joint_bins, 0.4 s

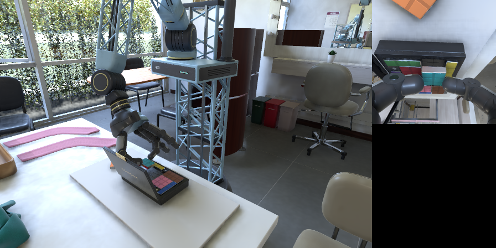R joints -28 47 -5 117 86 38 119, 556 394 55, -7 59 -81, -99 -10 1, 23, tips 0 -25 157, 30 111 168, 0 21 160, -30 110 168. Torso joints 563. Base. Camera 887 933 438, -63 -68 -38, -74 68 1

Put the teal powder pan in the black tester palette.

128 129 128 127 127 128 127 14 128 128 128 128 128 128 128 128 128 128 128 128 128 128 128 128
